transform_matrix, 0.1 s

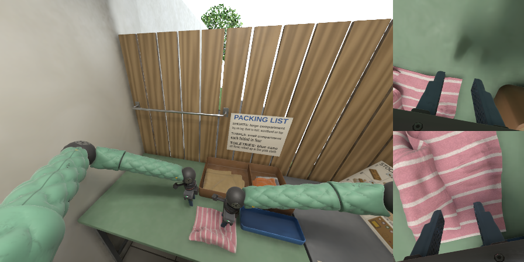R 581 -15 80, 3 18 -98, 100 0 3, 42. L 655 179 66, -1 -11 -99, 100 0 -1, 38. Base. Camera 154 23 821, 86 22 -46, 25 -97 0
right matrix: -0.005 1.000 0.031 0.581 0.984 -0.001 0.177 -0.015 0.177 0.031 -0.984 0.080; gripper: 0.042
left matrix: -0.003 1.000 -0.012 0.655 0.994 0.001 -0.105 0.179 -0.105 -0.012 -0.994 0.066; gripper: 0.038
base: 0.000 0.000 0.000

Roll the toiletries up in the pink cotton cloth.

right matrix: -0.003 1.000 0.022 0.597 0.978 -0.002 0.210 -0.037 0.210 0.022 -0.977 0.079
left matrix: -0.002 1.000 -0.005 0.653 0.995 0.001 -0.105 0.167 -0.105 -0.005 -0.995 0.061
